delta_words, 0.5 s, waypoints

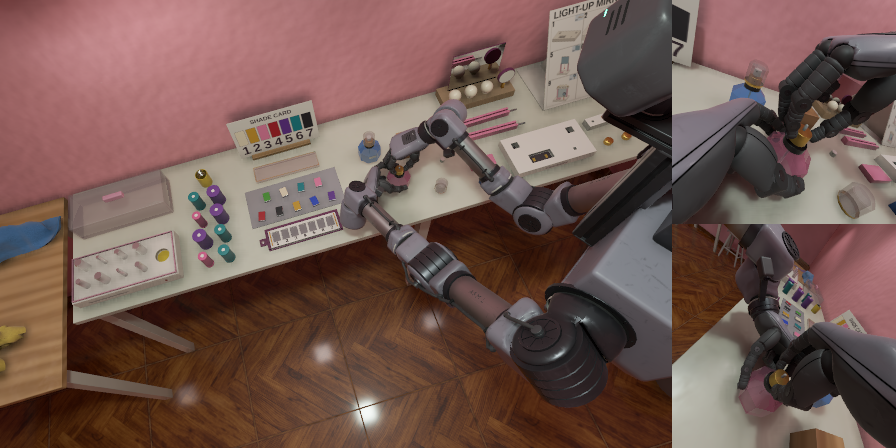R 95 1062 684, -10 99 -2, -99 -10 -13, 19, tips 14 30 124, 22 64 125, 5 64 125, -11 40 61, -27 38 55. L 93 1111 685, 84 47 29, 33 0 -95, 61, tips 15 -8 124, 24 -84 126, 5 -84 125, -12 -43 55, -28 -40 51. Base. Camera 1148, -8 90 43, 100 9 0

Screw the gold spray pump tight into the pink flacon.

R away 1 ccw 23 open 7t500497499i500504500m500504500r500500502l500500501 L away 1 tipaway 0 close 15t502476497i501509500m499512497r500501501l500500500 B500500500
